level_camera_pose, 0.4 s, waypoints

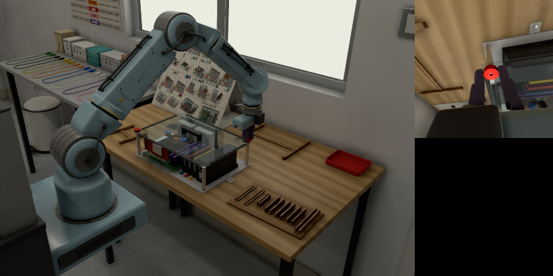R 148 627 1215, 0 100 -1, -66 -1 -75, 21. Base. Camera 742, 0 46 89, 100 0 0
R537657554500600499434499425021 B500500500

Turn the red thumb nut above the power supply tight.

R538657553501600500403501477017
